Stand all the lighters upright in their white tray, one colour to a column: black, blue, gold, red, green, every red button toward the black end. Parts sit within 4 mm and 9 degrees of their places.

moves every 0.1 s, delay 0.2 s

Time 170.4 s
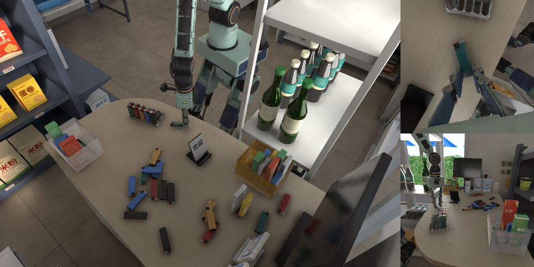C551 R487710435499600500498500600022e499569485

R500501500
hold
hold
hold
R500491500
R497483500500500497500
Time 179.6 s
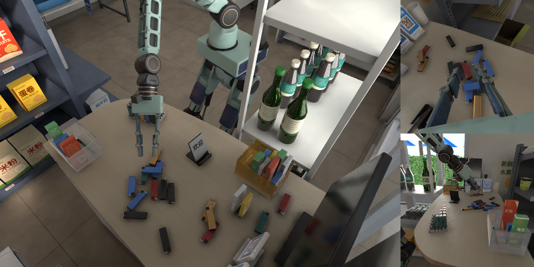C551 R460681371500569427400496497034e473584489

R515515438503492500500
R513523445502492500500
R509532455502491500500
R506537465502491500500
R503539475501493500500
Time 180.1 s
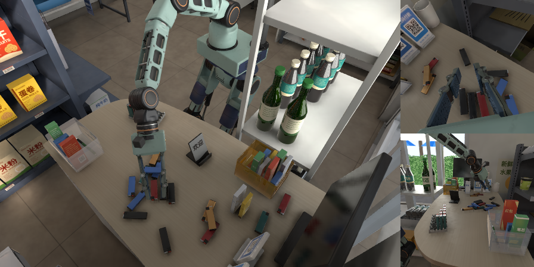C551 R469688338512573433402498481034e481609462

R501536483500495500500
R499528491500497500500
R498517497
R498507500
hold
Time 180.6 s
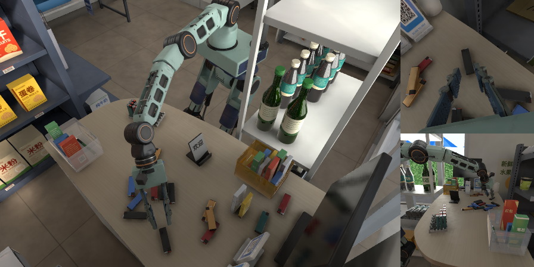C551 R471705327520575436405500470034e487635452

hold
hold
R499504500
R499509500
R500511500
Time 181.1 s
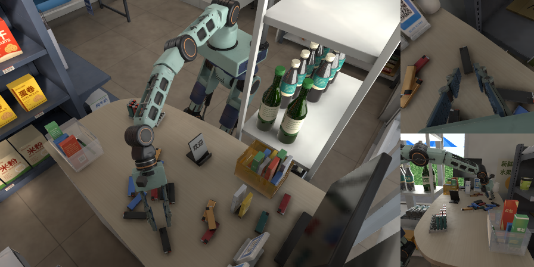C551 R470706327519574436404499470034e486636452

R500507499500500500480
R500504500
hold
hold
R500501500
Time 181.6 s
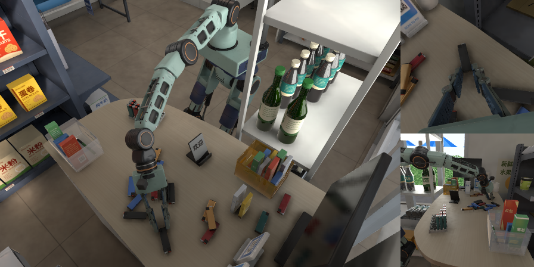C551 R470710327519574436405499470023e487639452

hold
R500499500
R500491500
R498481504500499500500
R490473524501494501500
R482471547502489501500
